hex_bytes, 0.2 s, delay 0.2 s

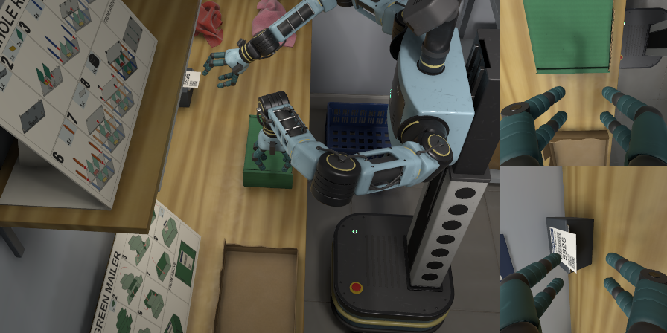R -162 1335 1450, -78 63 4, 63 78 -3, 54, tips 19 -35 131, 19 35 131, -19 35 131, -19 -35 131. L 24 1280 1031, 0 100 0, 99 0 -12, 45, tips 19 30 131, 19 -30 131, -19 -30 131, -19 30 131. Base. Camera 2235, -3 78 62, 100 3 0

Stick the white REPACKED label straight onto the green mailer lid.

80080080080080080084680080080080080080080080080080080080080080080080080080098C800800800800800800800800800800800800800800800
